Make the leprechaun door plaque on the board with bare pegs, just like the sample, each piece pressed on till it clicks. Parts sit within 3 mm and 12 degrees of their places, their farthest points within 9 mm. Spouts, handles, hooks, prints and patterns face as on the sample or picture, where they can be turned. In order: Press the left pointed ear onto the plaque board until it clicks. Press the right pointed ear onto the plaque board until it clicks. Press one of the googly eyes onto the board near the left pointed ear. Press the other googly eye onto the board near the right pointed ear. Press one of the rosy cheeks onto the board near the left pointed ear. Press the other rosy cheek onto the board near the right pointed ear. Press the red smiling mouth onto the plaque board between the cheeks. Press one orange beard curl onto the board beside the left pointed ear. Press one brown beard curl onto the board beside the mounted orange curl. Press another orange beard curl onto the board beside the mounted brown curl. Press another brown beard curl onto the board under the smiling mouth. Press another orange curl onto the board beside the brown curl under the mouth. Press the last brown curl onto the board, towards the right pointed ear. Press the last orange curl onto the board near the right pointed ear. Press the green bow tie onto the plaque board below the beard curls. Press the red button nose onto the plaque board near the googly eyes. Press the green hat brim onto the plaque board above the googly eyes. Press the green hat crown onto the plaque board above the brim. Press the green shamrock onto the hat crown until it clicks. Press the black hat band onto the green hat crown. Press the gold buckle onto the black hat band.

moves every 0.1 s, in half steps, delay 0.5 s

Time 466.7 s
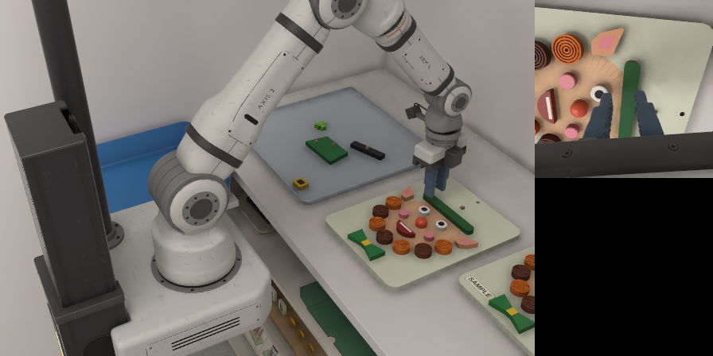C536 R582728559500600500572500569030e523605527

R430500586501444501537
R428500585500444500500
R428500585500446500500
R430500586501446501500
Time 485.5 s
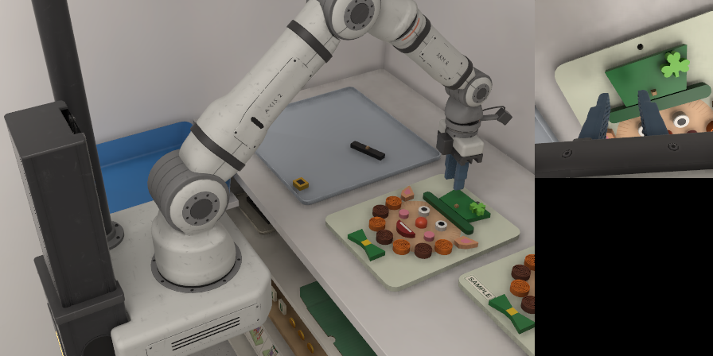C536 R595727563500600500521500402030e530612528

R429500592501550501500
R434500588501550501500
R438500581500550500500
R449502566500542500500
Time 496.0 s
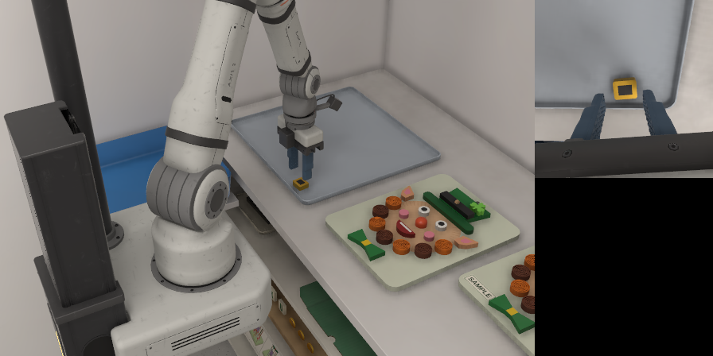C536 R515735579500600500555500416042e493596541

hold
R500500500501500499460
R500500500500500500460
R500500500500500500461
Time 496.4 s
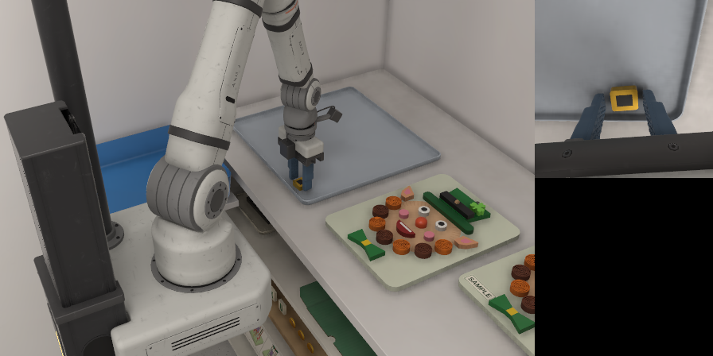C536 R515740579500600500555500416042e495599544

hold
R499496499
R499482499
R501464499
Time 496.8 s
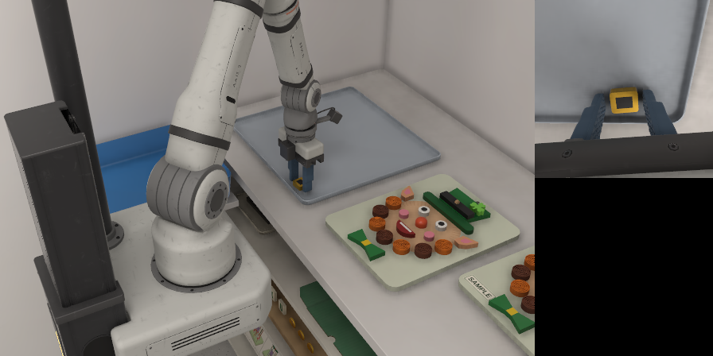C536 R515741579500600501555500416034e495599544

R519450494
R539444486
R568450476500502500500
R588460468
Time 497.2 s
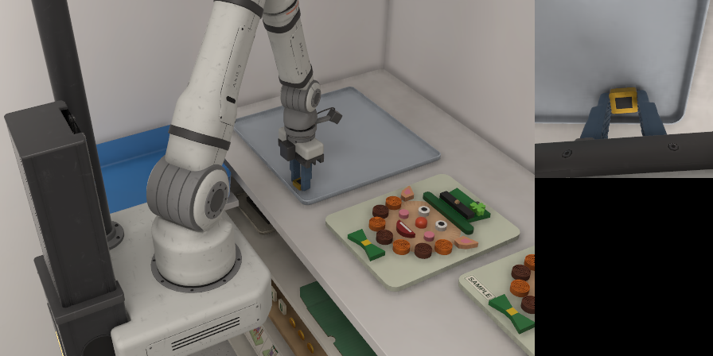C536 R515740579500600501555500416029e494598543

R601474462499504499500
R605484461499504499500
R606494462
R606498462500502500500
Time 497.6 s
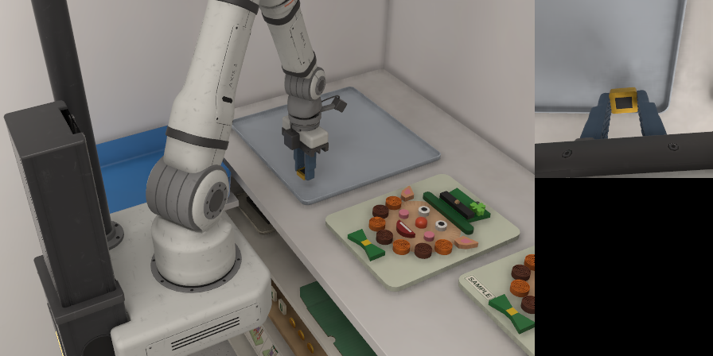C536 R521730577500600501555501416029e494593534

R606500462499504499500
R605500461499504499500
R604500462
R604500462500502500500
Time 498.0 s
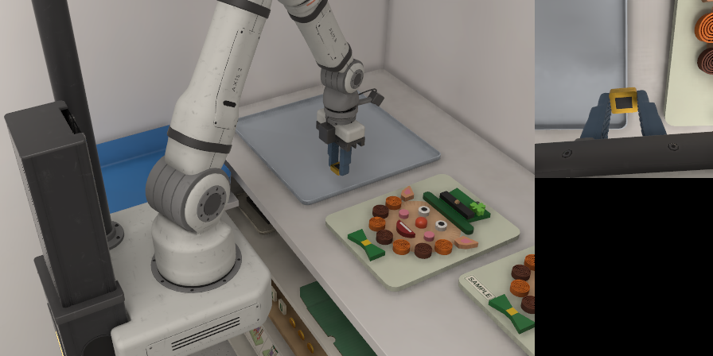C536 R539725571500600501552501415029e500593529

R606502462500504500500
R605502464
R596506466499502499500
R582508468499502499500
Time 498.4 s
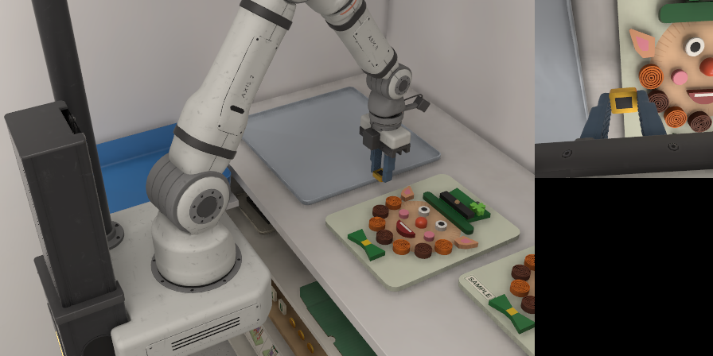C536 R561725563500600500551500414029e511597526

R559512479500504497500
R537514487
R517510495
R506502497500500500500
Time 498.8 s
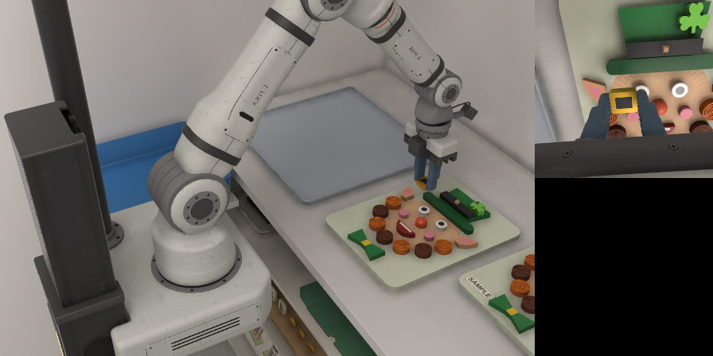C536 R583725555499600501549501413029e523604523

hold
hold
R499506501
R500514503500498500500
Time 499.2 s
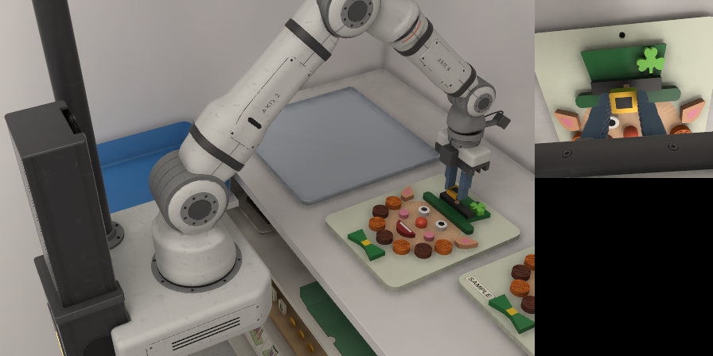C536 R597727550501600500547500412029e531610522

R499516501
R499512501
R499510501
R500510500
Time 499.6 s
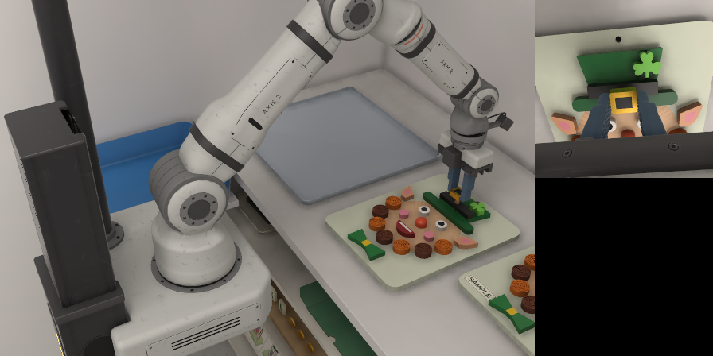C536 R597727550500600500547500412029e531610521

R500516500
R499522499
R499526499
R500536500
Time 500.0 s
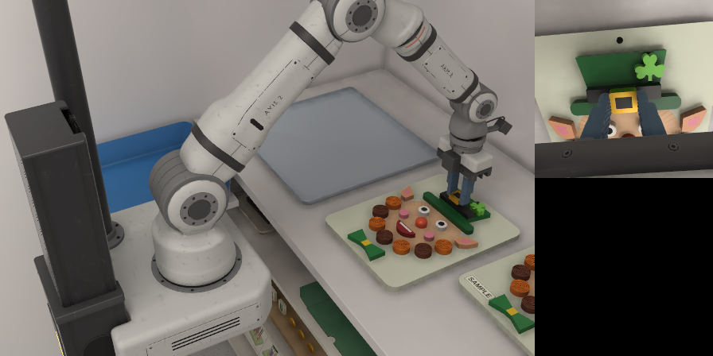C536 R597731550500600500548500412029e532612522

R500538500
R499532501
R497516500
R497502500
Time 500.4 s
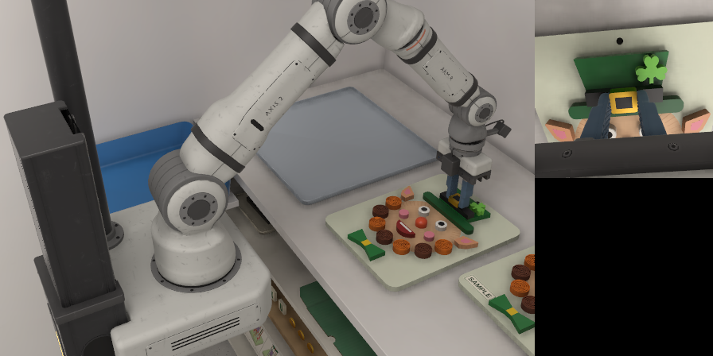C536 R597732550501600501548500412029e533613523

R497500500
hold
hold
R497498500
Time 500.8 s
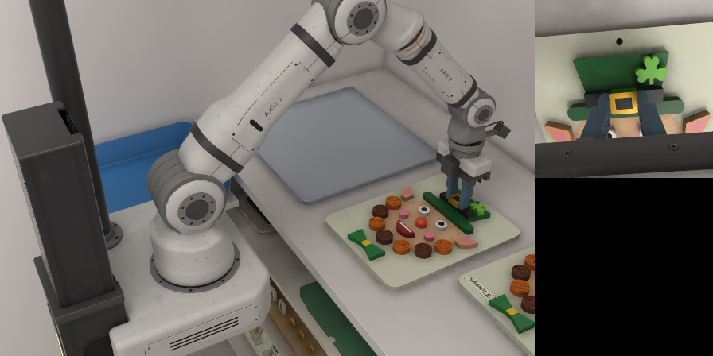C536 R597733550501600501548500412029e534613523

R497496500
hold
hold
R500498500500500500500
hold
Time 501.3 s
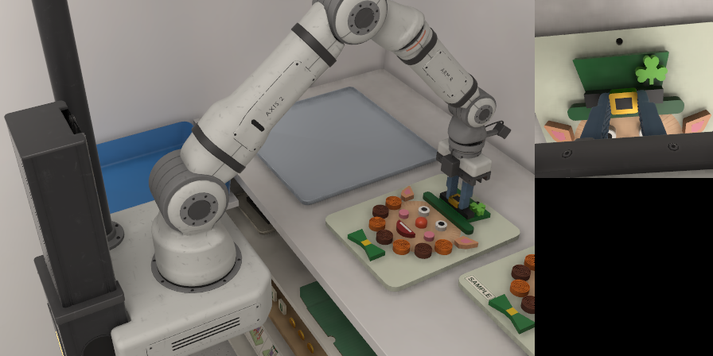C536 R597733550501600500548500412029e533613522

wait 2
R500498500500500500510
R500498500500500500506
hold
R499500499
R499494499
R499476499
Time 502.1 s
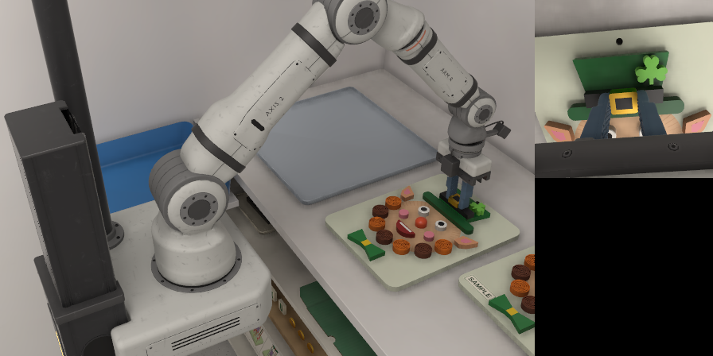C536 R597733550501600501548500412029e533613522

R497454500
R497434500
R492418497499502501540
R483404491499504501540
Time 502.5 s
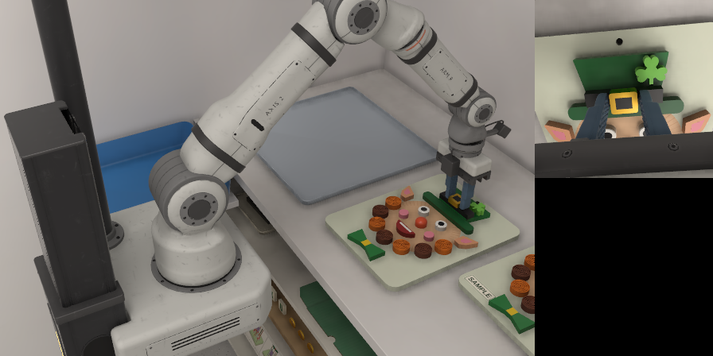C536 R597732550501600500548500412035e533612522

R472396487500504500540
R463396483500504500540
R453402478500504500540
R443408473501504501540
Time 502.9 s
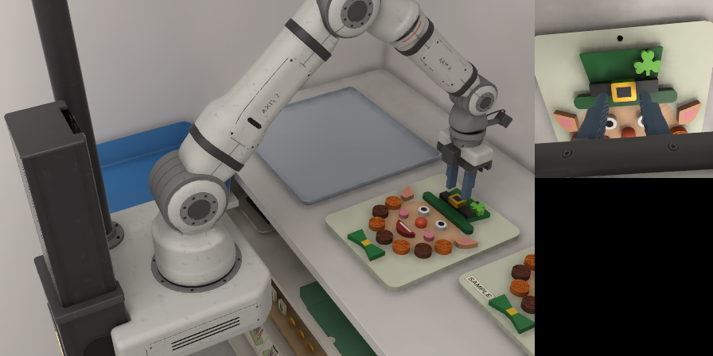C536 R597722550501600500548500412035e527606520

R435414470501504501540
R426422467499504501539
R421432464499504501500
R417440462
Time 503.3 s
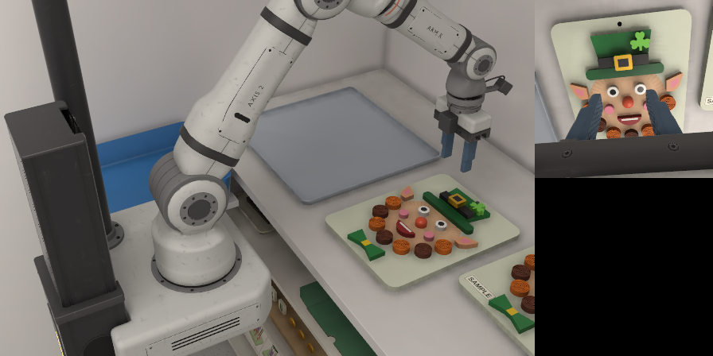C536 R591703548501600500546500411053e518598516

R411448459500504500500
R406458456500504500500
R406468456499504501500
R414478459499504501500
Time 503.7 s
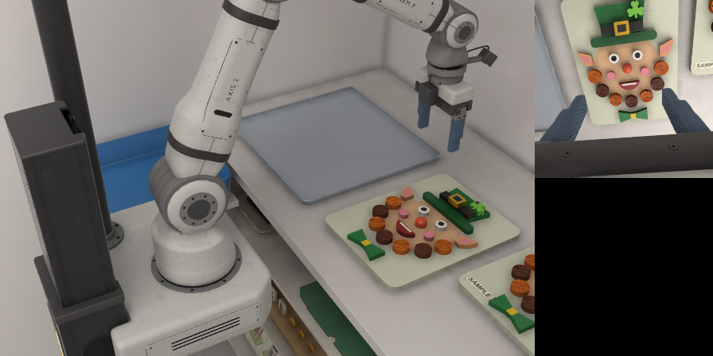C536 R578686541501600501543500410089e501588508

R426488467499504501500
R446494476
R467498484
R485500492
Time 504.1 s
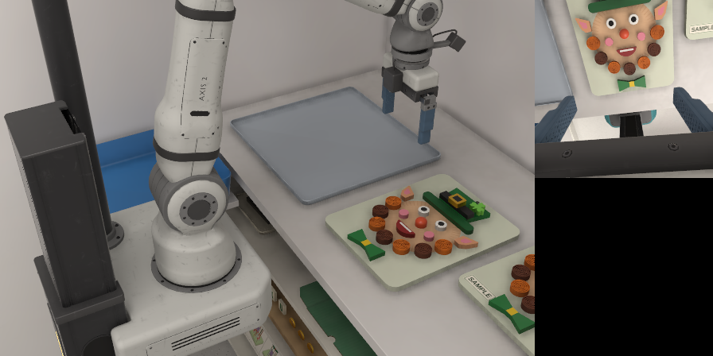C536 R557674532501600501540500408110e475580497

hold
R500500500
hold
hold
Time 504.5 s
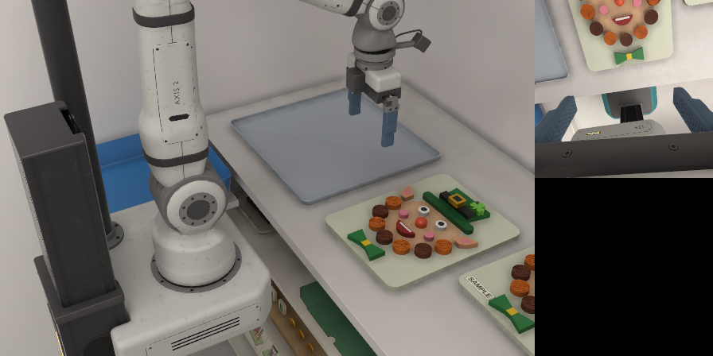C536 R544671526501600500538500408110e464580493

hold
hold
hold
hold
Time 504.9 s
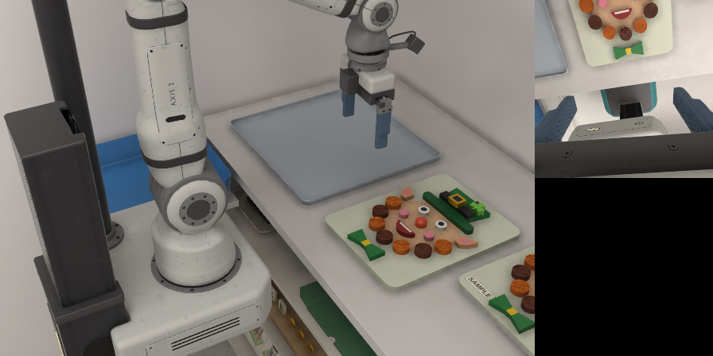C536 R542671525501600500538500408110e462580492

hold
hold
hold
hold
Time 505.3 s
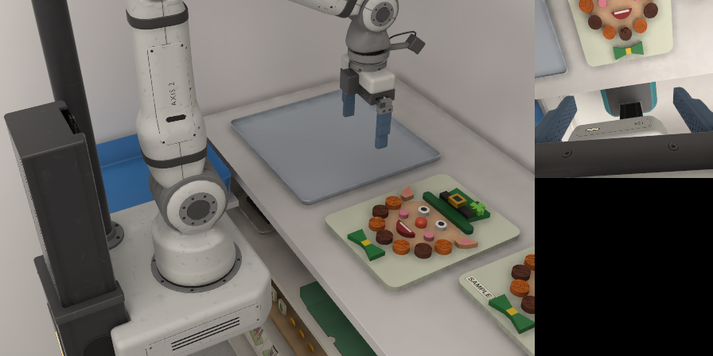C536 R542672525501600500538500408110e462580492

hold
hold
hold
hold
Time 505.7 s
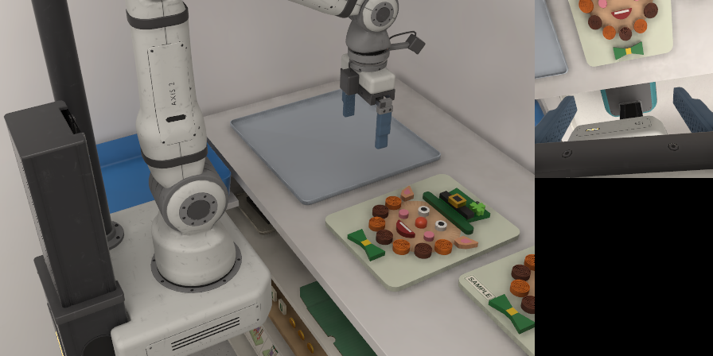C536 R542672525501600500538500408110e462580492

done
